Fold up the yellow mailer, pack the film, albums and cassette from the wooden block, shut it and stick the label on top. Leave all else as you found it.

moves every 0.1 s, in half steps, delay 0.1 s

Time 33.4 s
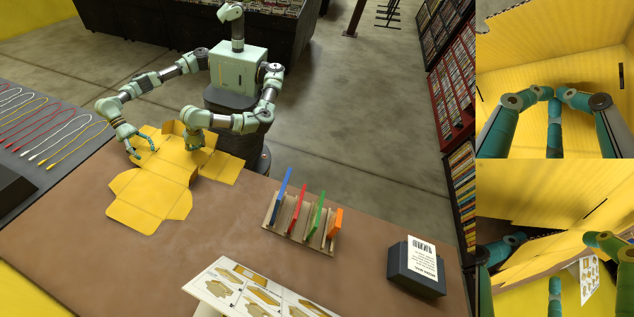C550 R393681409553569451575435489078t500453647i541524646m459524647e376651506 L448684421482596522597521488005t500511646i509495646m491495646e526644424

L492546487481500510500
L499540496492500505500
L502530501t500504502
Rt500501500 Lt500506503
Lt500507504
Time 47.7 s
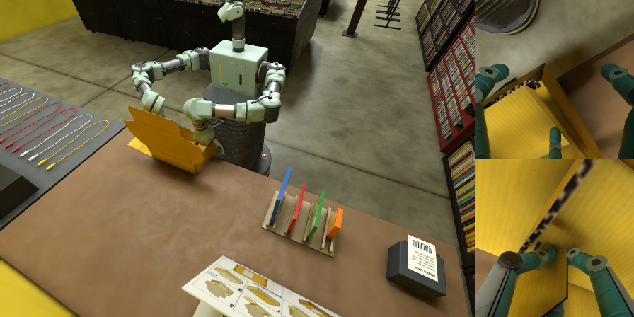C550 R412688423493599486589500454000t500493644i503509644m495503646e386632494 L468683416511599503589491455123t500570647i560465647m441466647e530630423

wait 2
Lm500501500
hold
Lm500501501
L497498503504494506500m500501501
L490492511511484517500
L485486518516476527500m500501500
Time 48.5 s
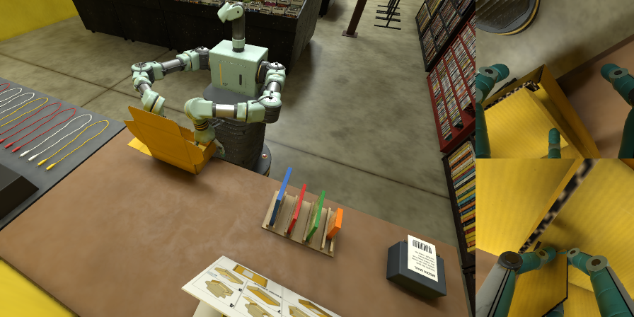C550 R412688423493599486589500454000t500493644i503509644m495503646e386632494 L468682416510599503589492455124t500570647i560465647m439464647e531630423

L484480522519472530500
L484478520519472530500
L487476519524472528500m501502500
L486474516527472527500
L487472512528472527500
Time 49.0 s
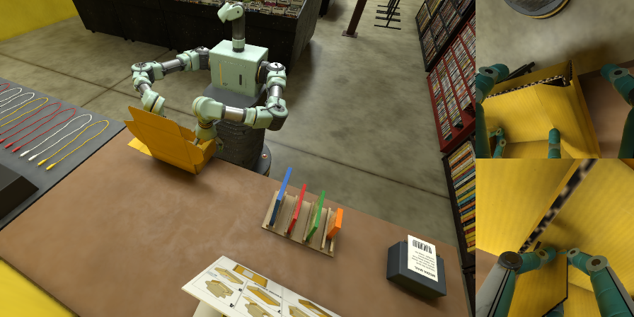C550 R412688423493599486589500454000t500493644i503509644m495503646e386632494 L464678421488598516595516474125t500570647i560465647m439464647e538639421

L483476500523476523500
L483484483517484517500
L484490475509492510500
L489496483505496504500m499501500
L495498492
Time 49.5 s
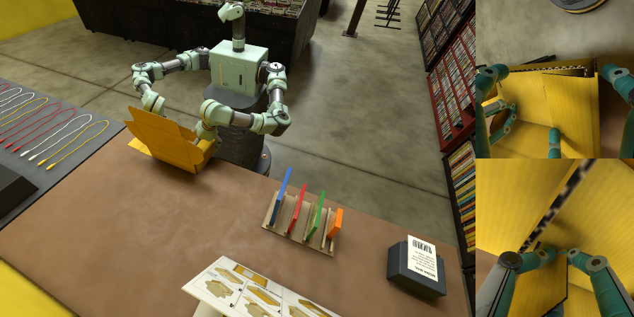C550 R412688423493599486589500454000t500493644i503509644m495503646e386632494 L460674421469591528594534493124t500570647i560465647m440465647e541645421

hold
hold
L500500500
L495500490
L487502472497500501500
L483506460491506497500m498500500
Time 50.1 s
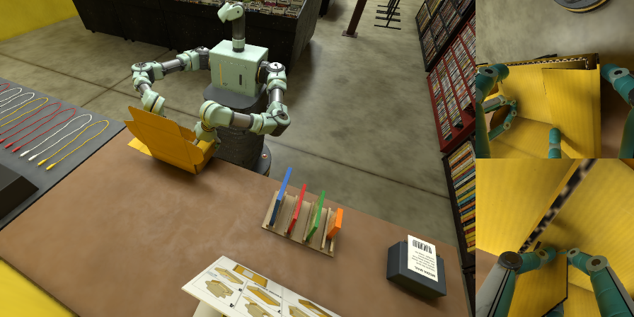C550 R412688423493599486589500454000t500493644i503509644m495503646e386632494 L459674419468590529594535494124t500570647i560465647m440465647e540645421

L488512462478516485500
L498516471468526476500
L504516476462532469500
L510520478462534469500
L514524479465536468500
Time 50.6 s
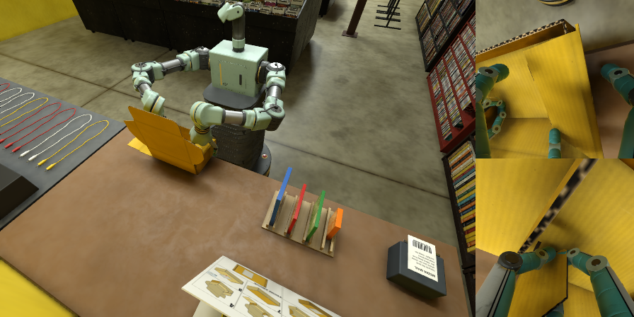C550 R412688423493599486589500454000t500493644i503509644m495503646e386632494 L458676412482597517595522477125t500570647i560465647m439465647e533637422

L518528481472528473500
L521526484m500501500
L519524488494506494500t500491500i493504500m507504500
L516520491t500488500i490506500m510506500
L508516495t500489500i489507500m510506500
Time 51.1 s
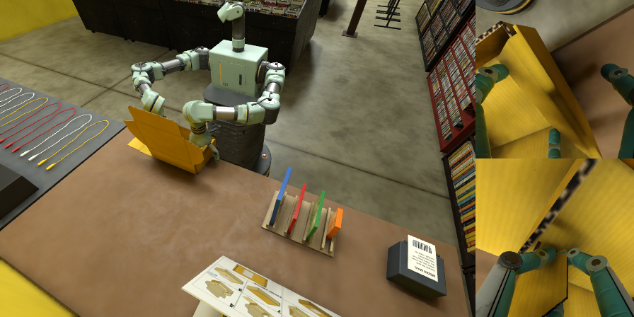C550 R412688423493599486589499454000t500493644i503509644m495503646e386632494 L462682407500600500591500458123t500569647i560465646m439464647e530632423

Lt500493500i489507500m511507500
Li490506500m511507500
Lt500497500i495503500m505503500
Lt500495500i495503500m505503500
Lt500496500i499501500m501501500
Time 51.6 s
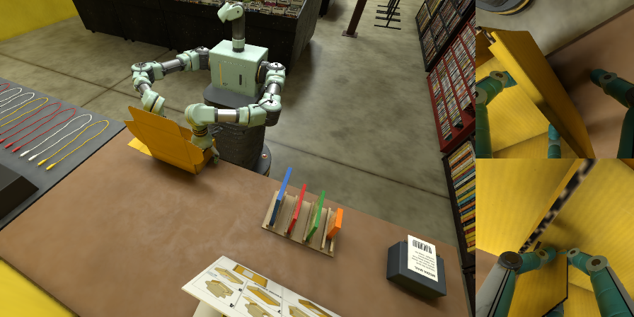C550 R412688423493599486589499454000t500493644i503509644m495503646e386632494 L463684407499600500590500457095t500557647i547472646m453472646e531633423

Lt500495500i487508499m513508499
Lt500484498i472517494m528517494
Lt500471494i459525485m542525485
Lt500501500i507498501m494498501
Li522491504m479491504
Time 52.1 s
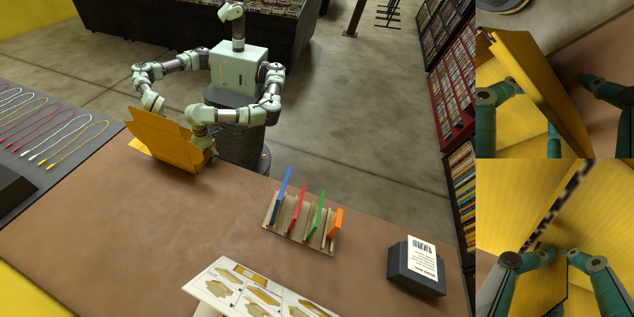C550 R412688423493599486589499454000t500493644i503509644m495503646e386632494 L463684407499600500590501457051t500539645i525483643m475483643e531633423

Li533486506m468486506
Li524490501m476490501
Li515494499m485495499
Li508498499
Li502500499m498501499
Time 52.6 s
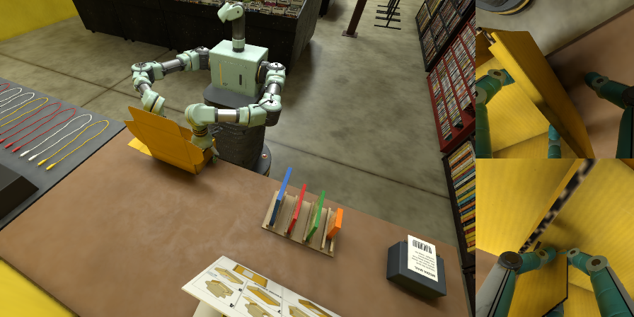C550 R412688423493599486589500454000t500493644i503509644m495503646e386632494 L463684407499600500591500458098t500550646i553470647m448470647e531633423

Li497502500m502503500
Li495503500m505504500
Li493504501m506505501
Li492505501m508506501
Li491505501m508506501
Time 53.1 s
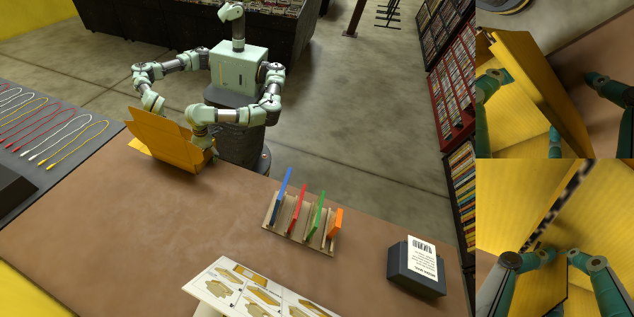C550 R412688423493599486589499454000t500493644i503509644m495503646e386632494 L463684407499600500591500457096t500550646i551471646m448471646e531633423

L503502499i492504500m508505500
L505506498i493504500m507505500
L505512498i495503500m506504500
L505514498m506503500
L505512498t500494500i494503500m507503500
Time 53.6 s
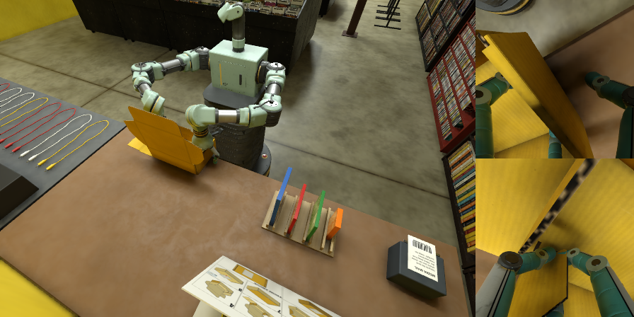C550 R412688423493599486589499454000t500493644i503509644m495503646e386632494 L463685407499600500590500457083t500550646i542476647m457476647e531634423

Lt500492500m506503500
L508504496i491506499m509506499
Lt500483497i476515494m523515494
Lt500473492i463523485m537523485
Lt500469489i459527479m540527480
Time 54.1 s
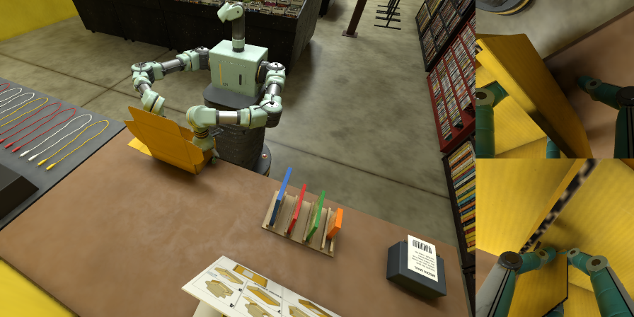C550 R412688423494599486589499454000t500493644i503509644m495504646e386632494 L464686407499600500590501457062t500536645i532477646m467476646e532635423

Lt500475489i466525479m534525480
Lt500482493i477521485m523521485
Lt500483494i485516491m515516491
Lt500486495m515511492
Lt500483492i484513490m517513489
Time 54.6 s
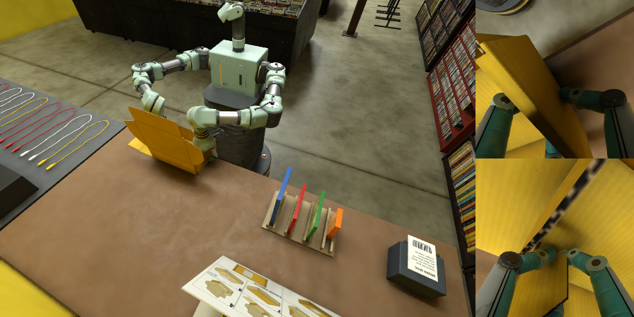C550 R412688422494599486589499454000t500493644i503509644m495504646e386632494 L464686407499600500590501457004t500514641i505494637m494494637e532635423

L506502496t500479489i480515486m521515485
Lt500477489i478516485m522516484
Lt500476487i477517483m524517482
Lt500475485i476518481m525518480
hold
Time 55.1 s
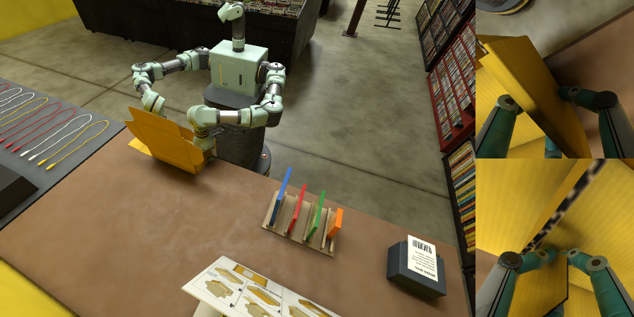C550 R412688423494599486589499454000t500493644i503509644m495504646e386632494 L464685406499600500590501457004t500512644i504493641m494493641e533634422

Li476519479
Lt500475483i476519478m525519477
hold
hold
L503518497
L503524497
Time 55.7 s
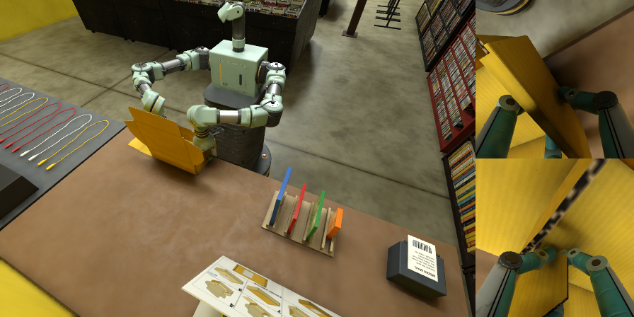C550 R412688423494599486589499454000t500493644i503509644m495504646e386632494 L464685406499600500590501457004t500512644i504493641m495493642e533634423

L503530497
L503534497t500476484
L503536497
L503536497
Lt500477485
hold
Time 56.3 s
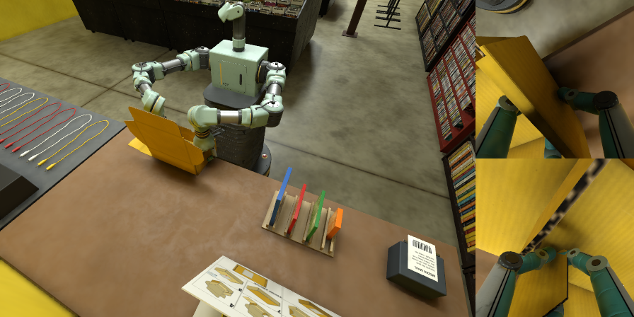C550 R412688423494599486589499454000t500493644i502509644m495504646e386632494 L465686406498600499591501458004t500511643i504492641m495492642e533635422

hold
L503524497t500478486i477519479m524519478
L503516499t500483491i482514486m519515486
L501512498t500494497i493506496m507505496
L501510498t500501500i501500500m499500500
L498506499t500502500i501499500m499499500
L497502501t500500499i499501499m501501499
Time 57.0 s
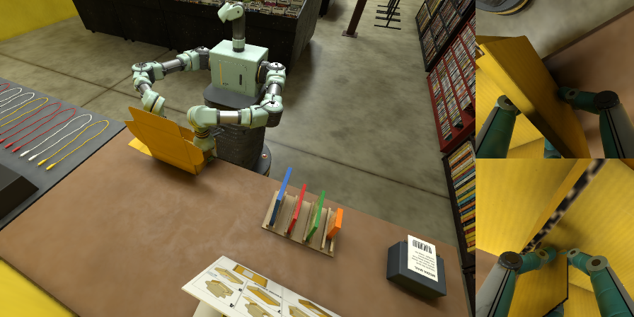C550 R412688422494599486589499454000t500493644i503509644m495504646e386632494 L465686406499600500591500457007t500513643i506491643m493491643e533635422

L495492502t500501500i500501499m500501499
L495488502t500506500i506498500m494498500
L495490502t500519502i517493502m484494502
Lt500522502i519493503m482493503
L499498502t500513502i516495503m485495503
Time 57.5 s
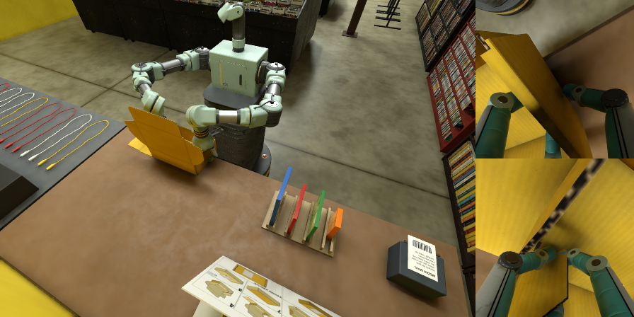C550 R412688422494599486589499454000t500493644i503509644m495504646e386632494 L464685406499600500591500458027t500525645i515487644m484488644e532634423

Li509498502
Lt500498501m496499501
Li502499501
hold
Lm499500500
L498498499i501500500
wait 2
